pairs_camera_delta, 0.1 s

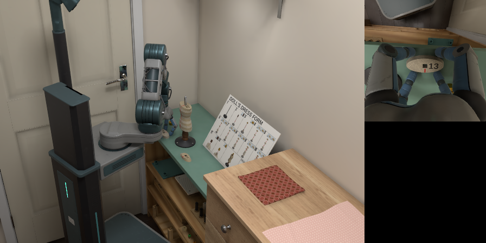R -103 55 2450, 0 86 51, 27 -49 83, 66, tips 0 -42 157, 42 0 157, 0 42 158, -42 0 157. Base. Camera 1300, 0 -86 -50

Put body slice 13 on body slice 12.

position x=-15 y=+4 z=-7 rotation rx=+0.0 ry=+2.2 rz=+1.3 thumb thumb_x=+0 thumb_y=+0 thumb_z=+0 index index_x=+0 index_y=+0 index_z=+0 middle middle_x=+0 middle_y=+0 middle_z=+0 ring ring_x=+0 ring_y=+0 ring_z=+0 | base forward=+0 left=+0 turn_left=+0.0
